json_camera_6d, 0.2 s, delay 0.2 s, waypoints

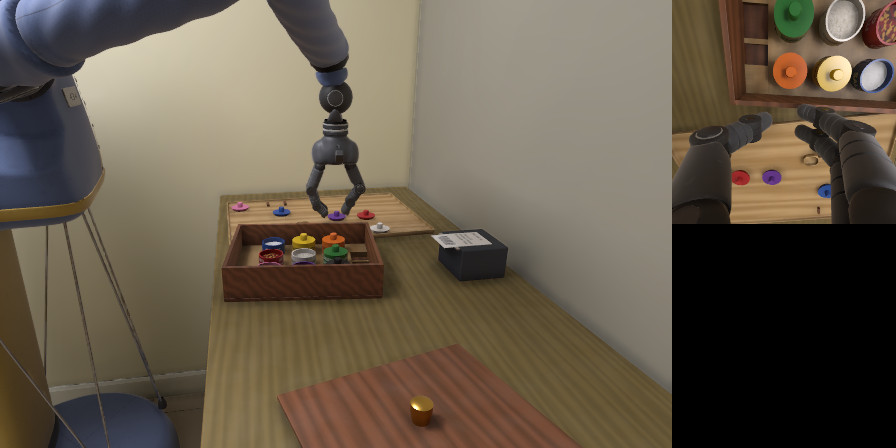R -3 -42 1180, -1 94 34, -100 1 -6, 31, tips 0 -27 176, 15 26 178, -15 26 178. Base. Camera 475, 1 -94 -34
{"arm": {"position": [-0.003, -0.042, 1.180], "rotation": [0.061, 0.339, -0.939, -0.998, 0.010, -0.061], "gripper": 0.031, "thumb": [0.000, -0.027, 0.176], "index": [0.015, 0.026, 0.178], "middle": [-0.015, 0.026, 0.178]}, "base": [0.000, 0.000, 0.000]}

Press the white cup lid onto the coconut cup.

{"arm": {"position": [0.035, -0.050, 1.216], "rotation": [0.055, 0.342, -0.938, -0.998, 0.013, -0.054], "gripper": 0.031, "thumb": [0.000, -0.027, 0.176], "index": [0.015, 0.026, 0.178], "middle": [-0.015, 0.027, 0.178]}, "base": [0.000, 0.000, 0.000]}
